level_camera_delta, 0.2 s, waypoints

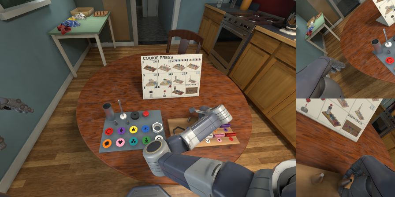R 313 607 398, 0 100 1, 26 -1 96, 6, tips 15 32 124, 16 62 125, 7 45 63, -10 43 55, -22 42 51. L -391 310 179, 0 100 0, 8 0 -100, 96, tips 15 12 123, 21 -106 124, 4 -106 125, -13 -107 122, -28 -104 102. Base. Camera 1391, 0 73 68, 100 0 0

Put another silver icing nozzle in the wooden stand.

R500500500500500500502t500497500i500502500m500500500r500499500l501500501 L500500500 B500500500
